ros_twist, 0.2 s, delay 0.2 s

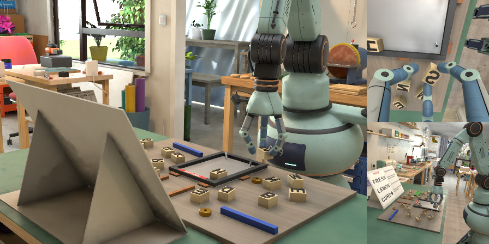R 319 92 81, 0 1 -100, -90 45 0, 40, tips 0 -27 147, 25 14 147, -25 14 147. Base. Camera 1264 735 412, -69 -68 -23, -70 71 2

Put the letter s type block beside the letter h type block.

twist: {linear: {x: 0.216, y: -0.137, z: -0.016}, angular: {x: -0.01, y: -0.01, z: -1.84}}
gripper: {position: 0.036}
thumb: {thumb_x: 0.000, thumb_y: 0.000, thumb_z: 0.000}
index: {index_x: 0.000, index_y: 0.000, index_z: 0.000}
middle: {middle_x: 0.000, middle_y: 0.000, middle_z: 0.000}
cmd_vel: {linear: {x: 0.000, y: 0.000}, angular: {z: 0.00}}
